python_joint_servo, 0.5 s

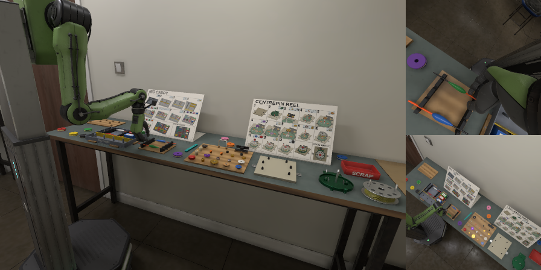R joints -11 0 115 -105 162, 348 -176 71, 56 18 -81, -77 -25 -59, 14, tips 15 33 124, 24 61 125, 6 62 126, -10 40 66. Torso joints 845. Base. Camera -268 -1096 455, 72 62 -32, 66 -75 3
arm.servo_j([-0.196, 0.005, 2.015, -1.835, 2.828])
arm.gripper.move(0.014)
arm.move_thumb(0.015, 0.033, 0.124)
arm.move_index(0.024, 0.061, 0.125)
arm.move_middle(0.006, 0.062, 0.126)
arm.move_ring(-0.010, 0.040, 0.066)
torso.move(0.845)
base.move(0.000, 0.000, 0.000)

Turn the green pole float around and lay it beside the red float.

arm.servo_j([-0.208, 0.003, 1.946, -1.753, 2.827])
arm.move_index(0.023, 0.061, 0.126)
arm.move_ring(-0.010, 0.041, 0.065)
